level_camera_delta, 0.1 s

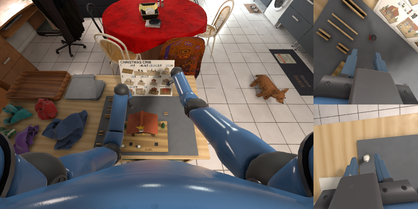R 213 780 566, 40 91 3, 8 0 -100, 41. L -221 756 465, -15 95 28, 88 0 47, 40. Base. Head 0 60. Camera 910, 0 87 50, 100 0 0

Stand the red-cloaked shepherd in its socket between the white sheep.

R500500500 L504521537508472505500 B500500500
